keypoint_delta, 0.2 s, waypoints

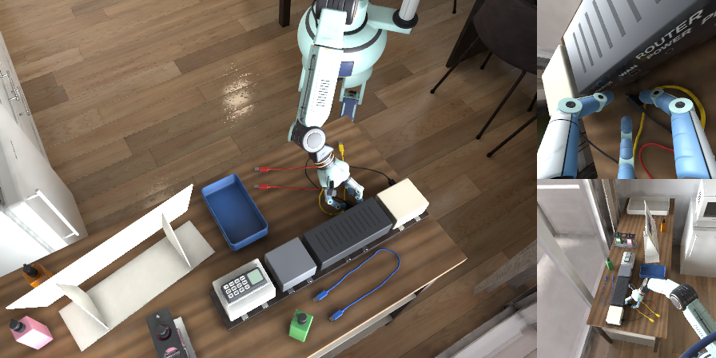R 243 1149 618, 54 77 -33, -65 64 41, 43, tips 0 -29 147, 26 15 147, -26 15 147. Base. Camera 1190, 0 86 51, 100 0 0

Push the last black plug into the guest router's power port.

R502502500495505501505495495t500506500i495497500m504497500 B500500500
